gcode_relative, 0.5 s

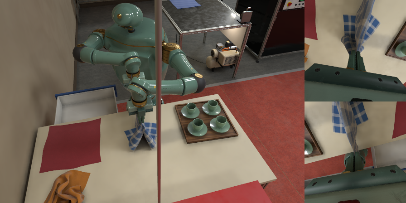R 367 143 996, 0 0 -100, 58 -81 0, 3. L 529 261 995, -1 -1 -100, -61 79 0, 2. Base. Camera 1120 612 1774, -65 -32 -69, -42 91 -2

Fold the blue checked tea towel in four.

T1 G91 G1 X0.0 Y0.0 Z0.0 A0.0 B0.0 C0.0 S5.5
T2 G91 G1 X1.4 Y2.2 Z-11.7 A0.0 B0.0 C0.0 S4.8
